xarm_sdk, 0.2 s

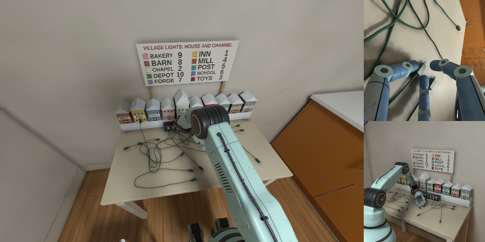R 470 -56 824, -35 -74 -58, -88 5 47, 24, tips 0 -20 146, 17 10 146, -17 10 146. Base. Camera 54 198 1503, 69 -10 -71, -14 -99 0
arm.set_servo_cartesian([469.5, -55.8, 824.0, 140.9, -41.8, -64.9])
arm.set_gripper_position(142)
arm.move_thumb(0.0, -20.1, 146.4)
arm.move_index(16.9, 9.8, 146.2)
arm.move_middle(-17.5, 9.5, 146.4)
base.move(0.0, 0.0, 0.0)

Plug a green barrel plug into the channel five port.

arm.set_servo_cartesian([469.3, -56.6, 818.9, 141.0, -41.8, -65.0])
arm.move_index(17.0, 9.6, 146.0)
arm.move_middle(-17.5, 9.6, 146.4)
